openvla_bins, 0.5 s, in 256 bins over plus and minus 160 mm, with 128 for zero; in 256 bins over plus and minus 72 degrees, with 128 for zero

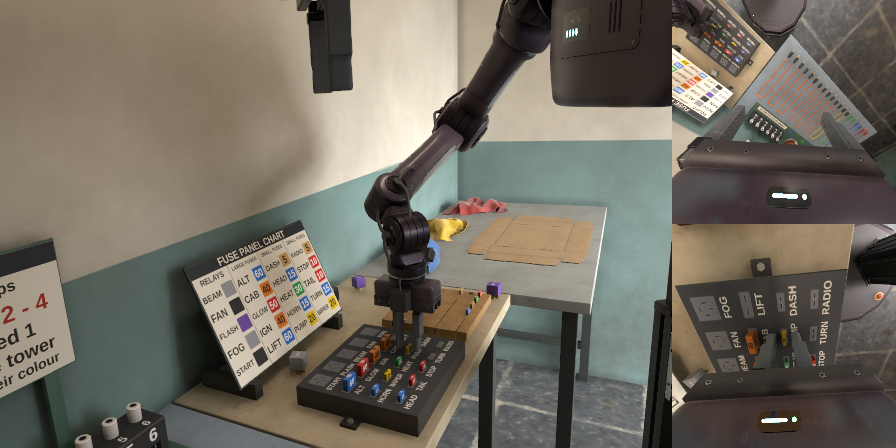R 133 217 955, 5 97 24, 88 7 -47, 22. L -6 -143 516, 6 97 23, 16 22 -96, 110. Base. Camera 498, -5 -97 -24

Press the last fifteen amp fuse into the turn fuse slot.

159 103 161 128 128 128 51 128 128 128 128 128 128 255 128 128 128
